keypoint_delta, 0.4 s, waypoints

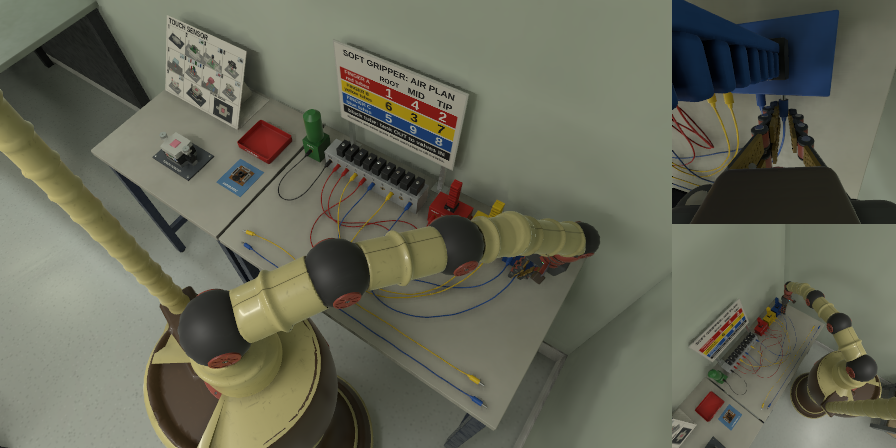R 419 1235 566, -22 96 17, 78 28 -56, 12. Base. Camera 2135, -7 85 52, 100 9 0

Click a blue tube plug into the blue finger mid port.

R510498511510503495492497508 B500500500
